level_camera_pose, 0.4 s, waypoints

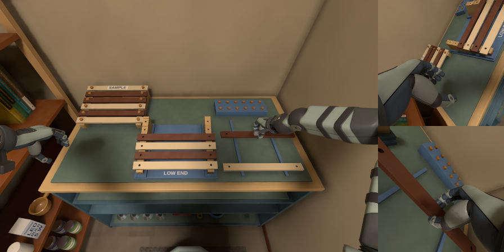R 308 595 473, 0 100 0, -1 0 100, 25, tips 12 21 104, 20 59 105, 6 59 105, -9 34 51. L -379 413 264, 1 100 1, -34 1 -94, 45, tips 13 -11 104, 18 -68 105, 3 -68 106, -11 -68 102. Base. Head 0 49. Camera 670, 0 75 66, 100 0 0
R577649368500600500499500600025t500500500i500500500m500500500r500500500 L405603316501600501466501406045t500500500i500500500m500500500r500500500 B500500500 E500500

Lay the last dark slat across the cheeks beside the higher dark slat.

R562633368500600500499500600010t501515496i499493498m499494498r500500498 E500499
